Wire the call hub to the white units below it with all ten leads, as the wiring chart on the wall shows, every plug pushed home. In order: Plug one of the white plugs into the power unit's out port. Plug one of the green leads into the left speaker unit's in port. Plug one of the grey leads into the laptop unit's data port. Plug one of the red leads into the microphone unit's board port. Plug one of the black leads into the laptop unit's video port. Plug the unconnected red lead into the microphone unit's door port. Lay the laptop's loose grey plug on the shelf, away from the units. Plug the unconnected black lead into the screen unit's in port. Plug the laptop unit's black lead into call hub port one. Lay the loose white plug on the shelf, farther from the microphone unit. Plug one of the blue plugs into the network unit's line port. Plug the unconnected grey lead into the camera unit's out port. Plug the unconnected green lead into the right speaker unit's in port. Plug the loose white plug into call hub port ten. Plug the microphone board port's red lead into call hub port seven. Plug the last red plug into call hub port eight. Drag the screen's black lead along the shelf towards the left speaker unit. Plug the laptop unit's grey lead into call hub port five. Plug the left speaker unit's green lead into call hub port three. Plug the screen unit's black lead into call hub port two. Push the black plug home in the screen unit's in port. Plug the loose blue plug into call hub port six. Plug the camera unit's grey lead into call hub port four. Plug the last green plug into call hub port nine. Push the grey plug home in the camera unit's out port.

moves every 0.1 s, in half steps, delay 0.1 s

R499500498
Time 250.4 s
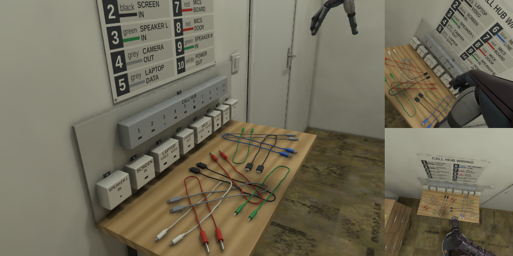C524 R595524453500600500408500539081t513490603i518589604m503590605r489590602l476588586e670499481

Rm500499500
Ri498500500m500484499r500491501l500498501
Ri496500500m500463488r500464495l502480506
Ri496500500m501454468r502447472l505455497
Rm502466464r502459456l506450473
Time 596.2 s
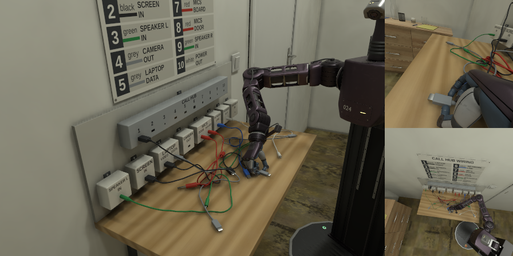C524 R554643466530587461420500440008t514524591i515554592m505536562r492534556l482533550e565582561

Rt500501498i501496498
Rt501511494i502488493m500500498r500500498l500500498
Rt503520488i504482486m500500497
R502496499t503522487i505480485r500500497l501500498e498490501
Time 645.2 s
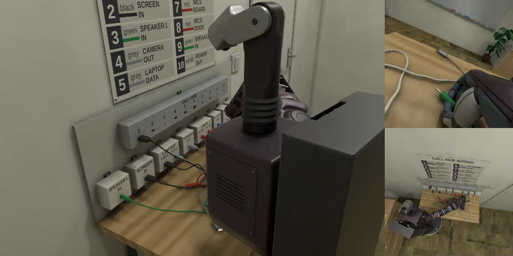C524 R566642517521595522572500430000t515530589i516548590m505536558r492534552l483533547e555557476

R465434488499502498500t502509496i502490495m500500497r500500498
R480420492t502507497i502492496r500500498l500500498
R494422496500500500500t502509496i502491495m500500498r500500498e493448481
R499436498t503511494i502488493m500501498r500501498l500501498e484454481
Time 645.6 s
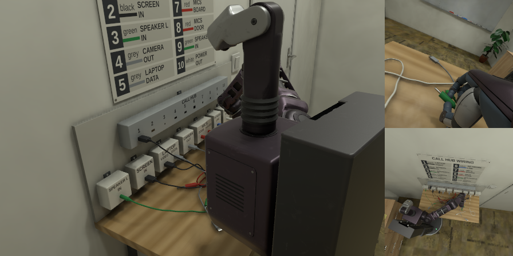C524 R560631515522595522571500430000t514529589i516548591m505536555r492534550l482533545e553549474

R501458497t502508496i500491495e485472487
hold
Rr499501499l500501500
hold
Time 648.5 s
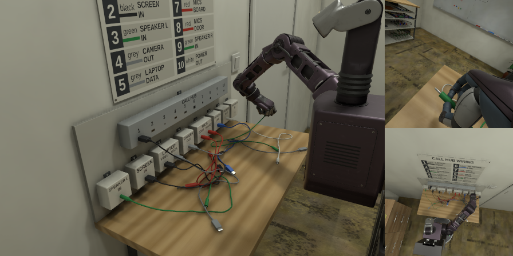C524 R579622551515595527587500451001t515529589i516548591m505537553r491536547l482535543e582542506

hold
hold
R501498497
R504500503500496500500
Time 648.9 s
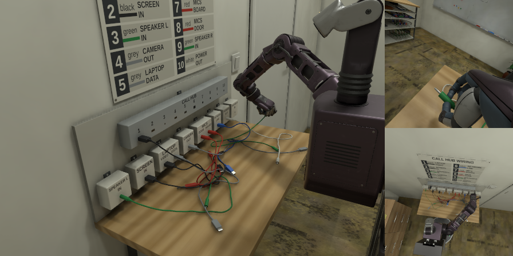C524 R579622551515595527587500451001t515529590i516547591m505537553r491536547l482535543e582542506

R509500514503486501500
R516500528504472500500e522498505
R521502543505456502500e535496508
R520504552505442502500t502511495e545496510
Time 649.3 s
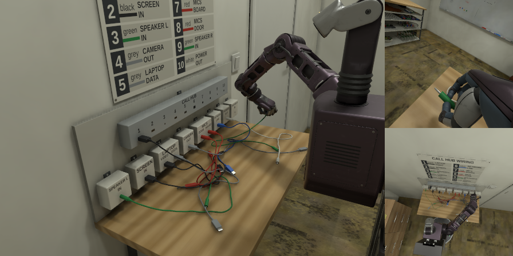C524 R581622555512595529592500460001t515529590i516548591m505537553r491536547l482535543e584542507

R514506558507430501500t502514493i502487492e552496511
R502506556506420499500t503516491i503485490e556500511
R485508552504410500500t503518490i503484489e560502509
R471510541504404498500t504520488i504482487e562504508
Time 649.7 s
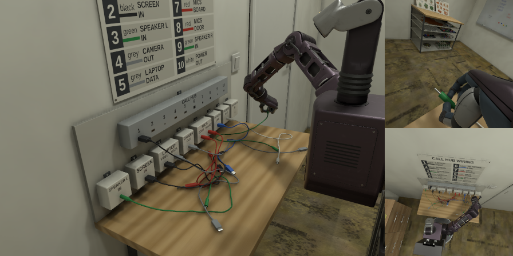C524 R583624565499594534600502497001t515529590i516547591m505537553r491536547l482535543e594541509

R455510526504402498500t505522486i505481485e561506507
R444508509504404498500t504522485i505480484e558510506
R442506494506412499500e553512504
R444504485506424499500t504522486e546512503
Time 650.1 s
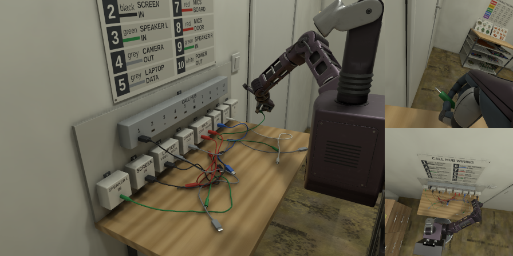C524 R575626573477594527576500565000t515530590i516547591m505537553r491536547l482535543e605542510

R453502480506438499500e537512503
R465500481504454500500
R481500487503474501500
R490498494t503519488i504481486
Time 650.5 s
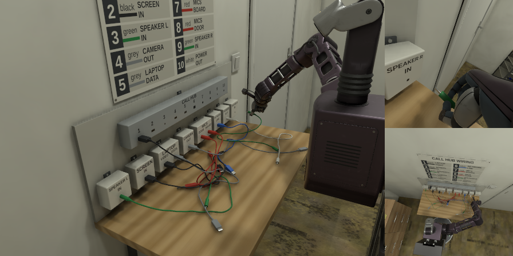C524 R565627569468593518540496592000t515530590i516547591m505537553r491536547l482535543e612544510

Rt502515492i503485490m500501499r500500499l500500499
Rt502510495i502489493r500501498
Rt502509496i502490494r500500499
Rt502510495
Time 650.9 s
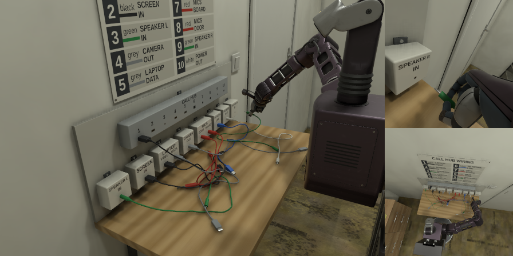C524 R564627569467593517536496593001t515530590i516547591m505538552r491536546l481535542e613544510

hold
hold
R486504507497504493500
R467510515491510486500
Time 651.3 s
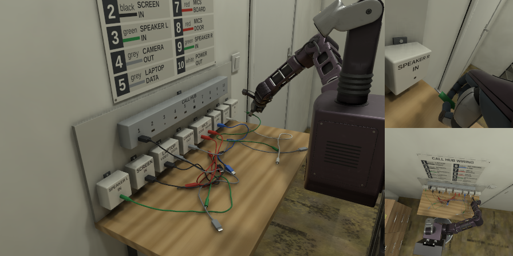C524 R564627569467593517536496593002t515529590i516547591m505538552r491536546l481535542e613544510

R453510522491510486500
R454506520494506492500t502513493i502488493m500499501r500500501l500500501
R473502513497502495500t503516491i503486491
Rt503518490i503484489
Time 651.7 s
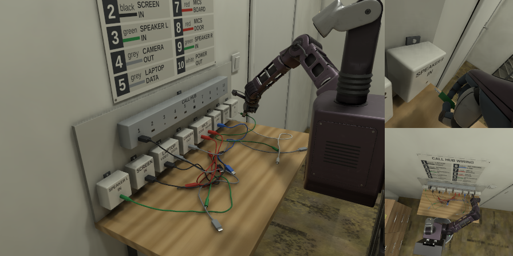C524 R556629573475596513541498591001t515529590i516547591m505538552r491536546l481535542e598545511

Rt502515492i502486491
Rt502511495i502490494m500501499r500500499l501500499
Rt502510495
hold
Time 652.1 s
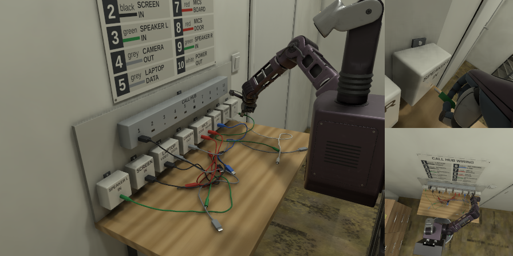C524 R555629574476596513541498591001t515529590i515547591m505538553r491536547l481535543e596546511

hold
hold
R499498498501502502500
R497500499502504504500
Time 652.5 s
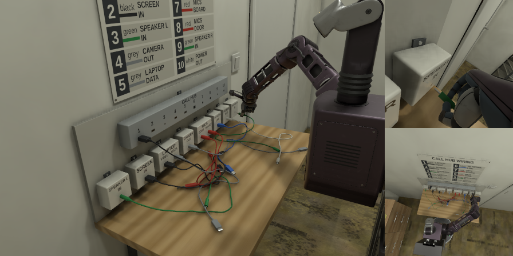C524 R555629574476596513541498591002t515529590i516547591m505538552r492536546l482535542e596546511

R494502501503508507500
R493500503
R491500504502504504500
R490498502
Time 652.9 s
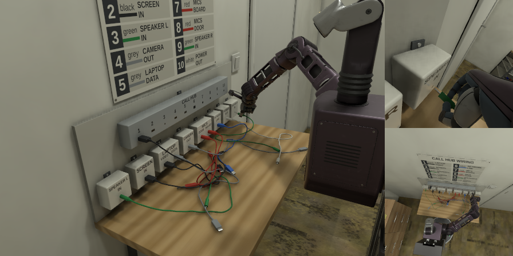C524 R554630574474595516545498589002t515529590i516547591m505538552r492536546l482535542e595546511

R490498502
Rt502512494i502489493m500499501l500500501
Rt504515493i503487492
R494498501t504517491i503485490
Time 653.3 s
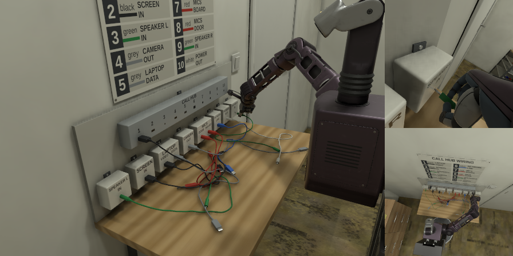C524 R554630575473595516546498589001t514529590i516547591m505538552r492536546l482535542e594547511

Rt504519489i503483488
Rt505521487i505482486
Rt505522485i505480484
hold
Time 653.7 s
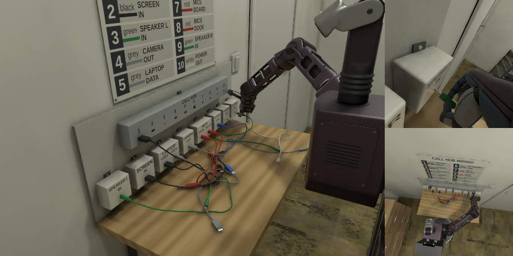C524 R554630575473595516546498589000t514530590i516547591m505537553r492536546l481535543e594547511

R495498498501498497500t505521486
R499498494500494496500
R503496492497492495500
R506496490497492495500
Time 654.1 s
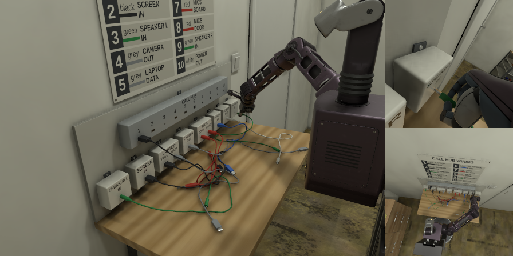C524 R554629575474595516545497589000t515530589i516547591m505537553r492536546l481535543e594547511

R509496491497494495500t504517490i504483488m500501499
Rt503513494i503486492r500501499l500500499
Rt502509496i502490494
R501500497
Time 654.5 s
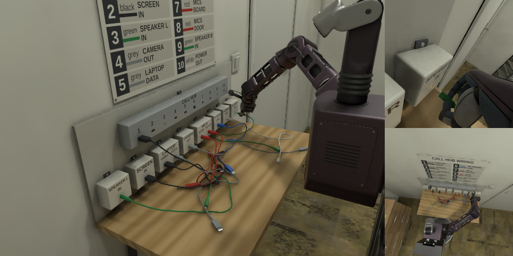C524 R555629574476596513541498591000t516530590i515547591m505538552r492536546l481535543e595546511

Rr500500501
hold
hold
R499498498502506504500
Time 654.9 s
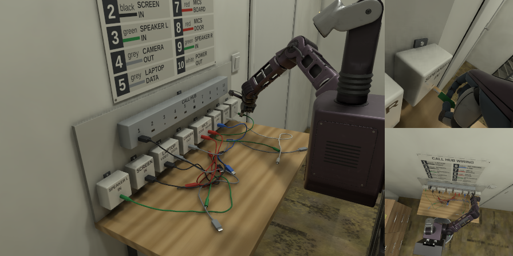C524 R555629574476596513541498591001t516529590i517547591m505538552r492537546l481535542e595546511

R499498498503510507500
R499500498504514509500
R497500499504514509500
R496500500503510505500
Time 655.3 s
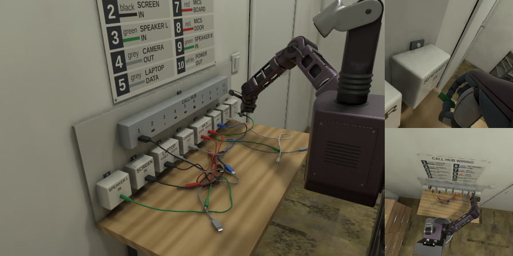C524 R555629574474595516546498589001t515529590i517547591m505538552r492537547l481535542e595546511

R492500502502506504500
R491498504
R491498504
hold
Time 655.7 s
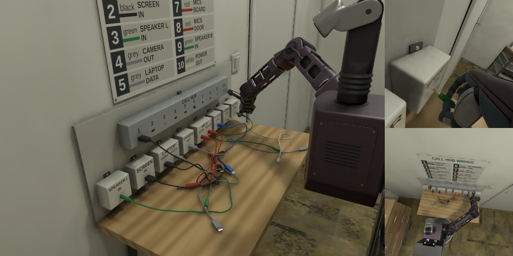C524 R553630575471594519551498586001t515529590i517547591m505538552r492537547l481535542e594547511

R496498500t504512494i501488492m500499501l501500501
Rt504514493i501486491
Rt504516491i502485489
Rt505519489i504484488
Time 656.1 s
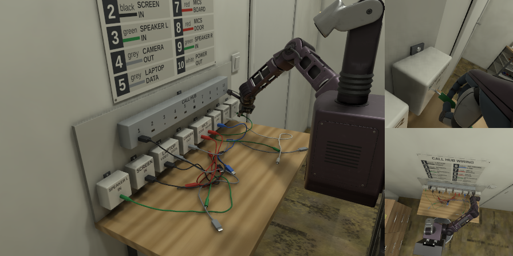C524 R553630575472594519551498586000t515529590i516547591m505538553r492537547l482535542e593547511

Rt505521487i504482486
Rt505522485i505480485
R497496499502498504500t505518490i504484489
R500492500504496509500t504514493i503487492
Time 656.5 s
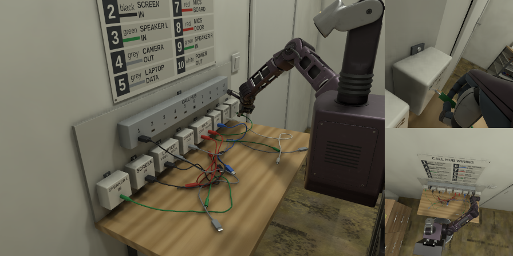C524 R553630575471594519551498586000t515530590i516547590m505537553r492537547l482535543e593547511

R501490502505494515500t504512495i503489494
R501490502506492517500t503510495i502490494
R502490499504494514500t504509496i502492495
R499494498503496507500t503508496
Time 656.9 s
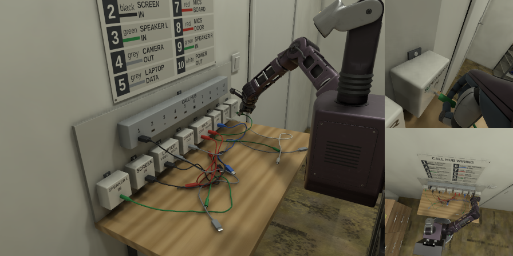C524 R553628576463591521548500588001t515529590i515547591m505537553r492537547l482535543e598547512

Rt503507497i501492495
hold
Ri500492495
Rt502506498i501493496
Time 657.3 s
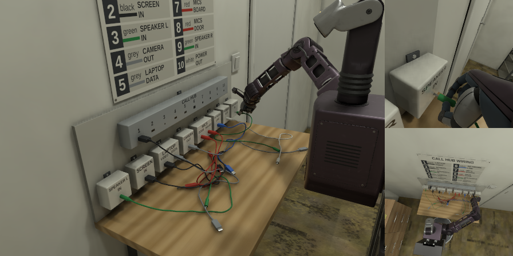C524 R553628576460589521546500589001t516529590i516547592m505537553r492537547l482535543e600547512

Ri501494496
Rt502510496i502491495r500499500
Rt503517490i504485489m500500501r500499501l500499501
Rt504523485i505480483
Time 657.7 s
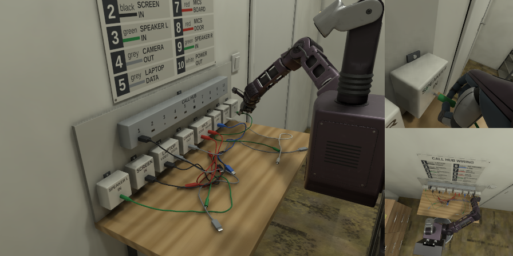C524 R553628576460589521546500589001t516529590i516547591m505537553r492536547l482535543e600547512

R492498502498504501500i505479483
R486500504496508502500m500500499r500500499l500501500
R479498508496508502500t504523485
R477498509496508502500
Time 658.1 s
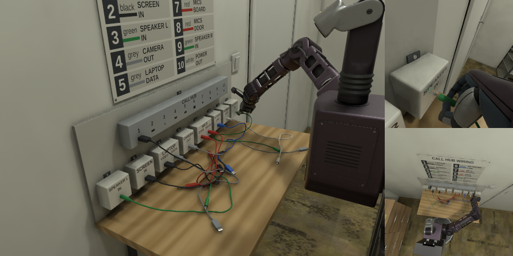C524 R552628576460589521548501587000t516530590i516547591m505537553r492536548l482535543e599548512

R476496509497506504500
R473498508499504503500
R475498508t505522485
R477498507500500500500
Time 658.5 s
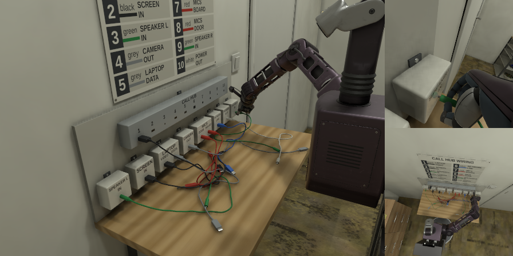C524 R551628577460589521553504585000t513530590i516547591m505537553r492536547l481535543e595549512

hold
hold
R480498505
hold
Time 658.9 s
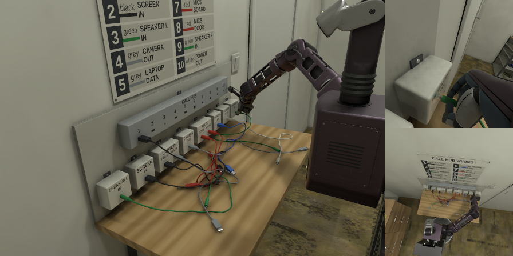C524 R550628577460589522554504584000t511531589i515547591m505537553r492536547l481535543e594549512

Rt507520487i505479484
R484498503t503510495i502489494
R494498501t501500500i500499500
R499498498t501498500i500502500
R501498497t501497500i499503499
R506500493
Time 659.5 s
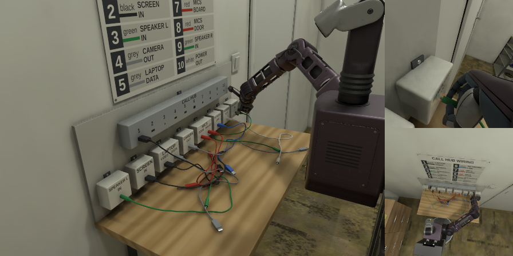C524 R550628577460589521553504585001t509529589i516548592m505537553r492536547l481535543e595548512

R511500490
R516500488
R516498488t502501501i499502501m500499504r500500503l500499503
R511498490
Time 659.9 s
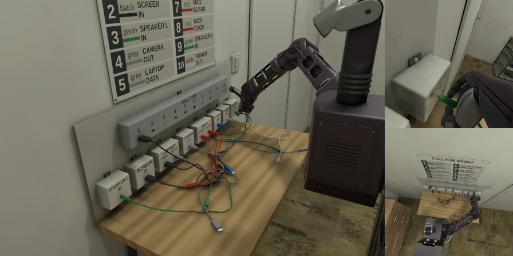C524 R551628576460589521553504585005t510527589i515551591m505537553r492536547l481535543e597548512

Rt503501501i500501500m500500504l501499502
Rr500499501
hold
R501498497t500501500
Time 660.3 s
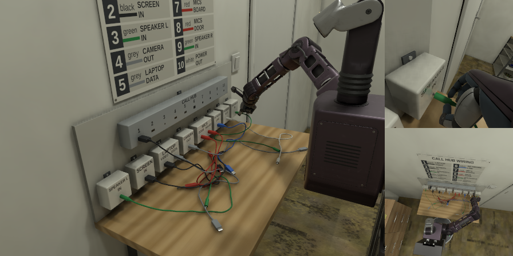C524 R553628575460589521553504585005t513527590i515552591m505537557r492535550l482534546e599547512

Rt502500501i501496501m500500505r500499505l500499504
Rt501499500
Ri500495500
Ri500495500
Ri500498500
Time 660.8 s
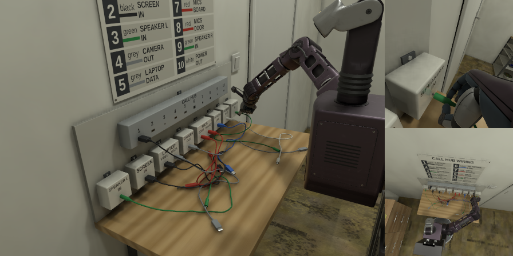C524 R553628575460589521553504585004t514526590i515548592m505537562r492534555l482533550e599547512

Rt502511495i502491494m500500499r500500499l500500499
Rt503520489i504484487m500500497r500500497l500500498
Rt504524485i505480483l501500498
Rt503522486m500500497r500500498l501501498
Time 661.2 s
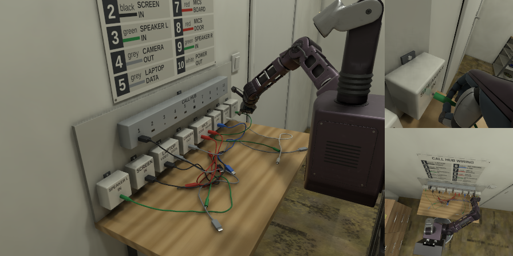C524 R553628575460589521553504585000t515528589i516546591m505537560r492534553l482533548e599547512

Rt503523486i505480484m500500497r500500498l501501498
Rr500500498l500500498
Rm500500497r500500498l500500498
hold
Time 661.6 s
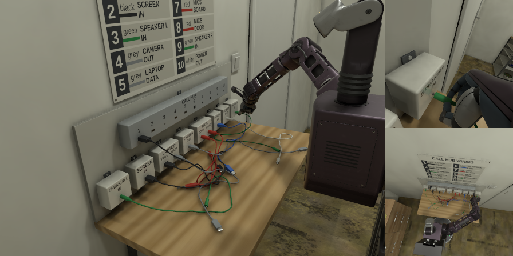C524 R553628575460589521553504585000t514529590i516546591m506537557r492534551l483534546e599547512

Ri505479483m500500498r500500498l500500498
Rm500500498
hold
R498498496499504503500m500501498r499501499l500501499
R497498495501510506500
R496496495502514508500
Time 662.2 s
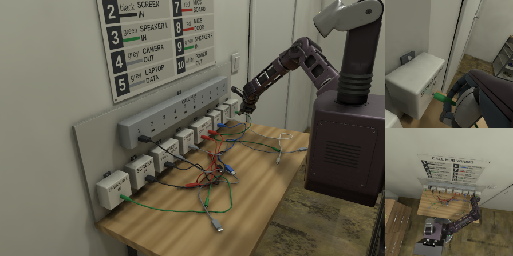C524 R553628575460589521554504584000t514529590i516546591m506537553r492534548l482534544e599547512

R496496495502514508500
R492496497501512506500r500501499l500501499
R487496502498512505500
R482496504497510504500
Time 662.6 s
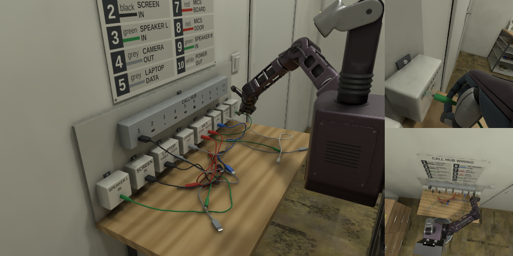C524 R552628575457587526562507578000t513530590i516546591m506538552r491535547l482535543e598547512

R477496507495508504500
R474496506497506504500
hold
R480498501
